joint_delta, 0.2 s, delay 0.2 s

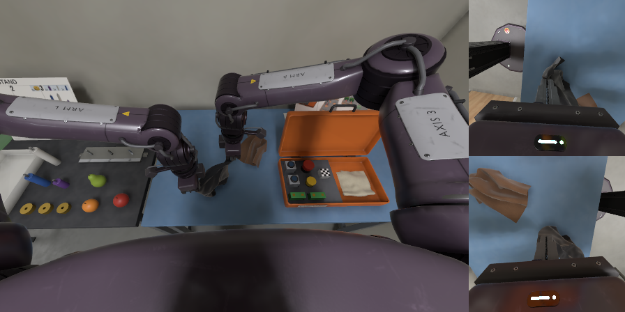R joints 97 13 -111 93 -71 6 81, 454 -14 190, 0 0 -100, -100 2 0, 2. L joints 99 39 -113 126 -69 -5 91, 347 114 191, 0 -5 -100, 100 9 0, 2. Torso joints 886. Base. Head -3 58. Camera 125 -2 732, 52 -3 -85, -5 -100 0

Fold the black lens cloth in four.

R537495499510496534638502 L524511526521466532601501 T496 B500500500
